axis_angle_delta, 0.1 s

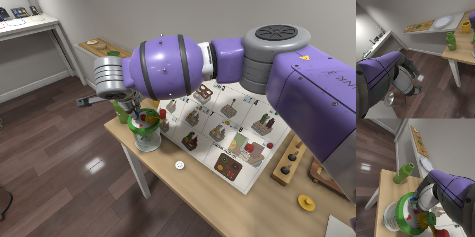R 509 46 1047, 1 -13 -99, 100 6 0, 9, tips 17 33 124, 16 59 126, 1 55 123, -11 44 55. L 391 333 1153, 0 0 -100, -100 -8 0, 28, tips 15 -25 124, 24 -68 125, 6 -68 125, -10 -41 66. Base. Head -12 46. Camera 103 -17 1418, 68 -14 -72, -21 -98 0

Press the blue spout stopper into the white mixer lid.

right position: 0.1 -0.2 -0.8; rotation: -0.30 0.92 -0.24 0.4; gripper: 0.0; thumb: 0.2 3.3 -1.5; index: 0.4 -2.2 -0.9; middle: 0.4 -1.3 -0.7; ring: 0.0 0.0 0.0
left position: 0.1 0.0 0.0; gripper: 2.8; thumb: 0.0 0.0 0.0; index: 0.1 0.0 0.0; middle: 0.0 0.0 0.0; ring: 0.0 0.0 0.0
base: 0.0 0.0 0.0
